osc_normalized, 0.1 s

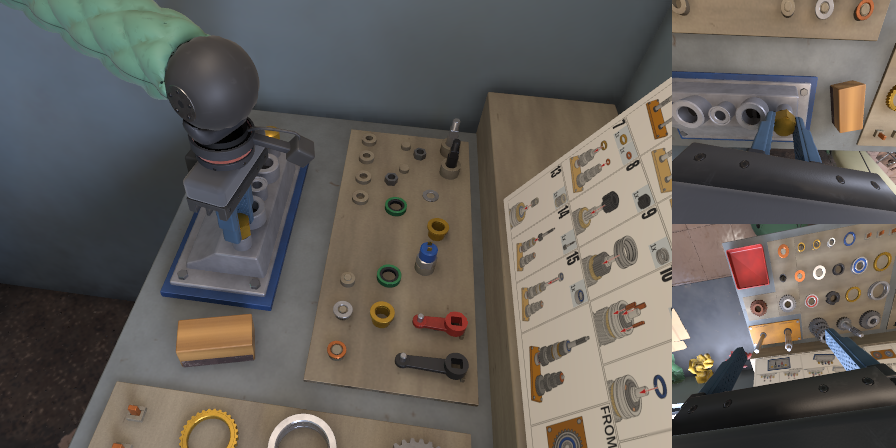R 633 -105 400, 0 0 -100, 0 100 0, 110. L 571 537 96, 0 0 -100, -27 -96 0, 25. Base. Camera 710 112 601, -2 65 -76, 100 6 2

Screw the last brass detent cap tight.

[0.000, 0.000, 0.000, 0.000, 0.000, 0.000, -1.00, 0.000, 0.000, 0.000, 0.000, 0.000, 0.000, 1.00, 0.000, 0.000, 0.000]
